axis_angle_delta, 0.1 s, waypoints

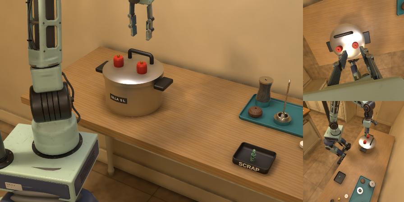R 461 -157 320, 9 2 -100, -29 -96 -5, 49. Camera -884 -498 919, 82 19 -54, 22 -98 -1

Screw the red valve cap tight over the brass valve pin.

position: 0.0 0.0 0.3; rotation: 0.59 0.75 -0.31 0.3
